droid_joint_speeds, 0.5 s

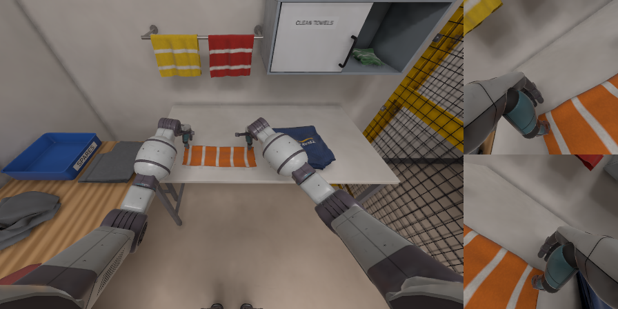R joints 48 19 -42 75 15 -63 37, 838 -105 61, 5 -1 -100, 100 -1 5, 47, tips 22 24 153, 30 91 154, 6 91 154. L joints 41 16 -14 73 15 -62 9, 849 264 63, 5 0 -100, -100 1 -5, 47, tips 22 -24 153, 29 -92 155, 6 -92 154. Torso joints 562. Base. Head 0 48. Camera 116 0 761, 67 0 -74, 0 -100 0

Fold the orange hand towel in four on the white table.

[-0.05, 0.03, 0.01, 0.10, -0.02, -0.03, 0.03, 0.61, 0.000, 0.000, 0.000, 0.000, 0.000, 0.000, 0.000, 0.000, 0.000, -0.06, 0.02, 0.01, 0.11, 0.00, -0.03, 0.02, 0.60, 0.000, 0.000, 0.000, 0.000, 0.000, 0.000, 0.000, 0.000, 0.000, 0.000, 0.000, 0.000, 0.000, 0.00, 0.00]
